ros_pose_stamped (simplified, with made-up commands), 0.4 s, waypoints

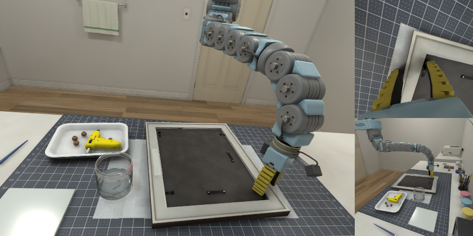R 803 28 20, 4 -6 -100, 57 -82 7, 57. Base. Camera 1178 -311 436, -87 13 -48, 8 99 12
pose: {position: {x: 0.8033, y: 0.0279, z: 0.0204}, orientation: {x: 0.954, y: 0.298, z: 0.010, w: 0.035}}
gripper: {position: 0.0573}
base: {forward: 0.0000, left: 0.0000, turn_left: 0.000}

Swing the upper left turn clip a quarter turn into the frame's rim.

pose: {position: {x: 0.8063, y: 0.0247, z: 0.0174}, orientation: {x: 0.952, y: 0.303, z: 0.013, w: 0.034}}
gripper: {position: 0.0419}
base: {forward: 0.0000, left: -0.0003, turn_left: 0.000}
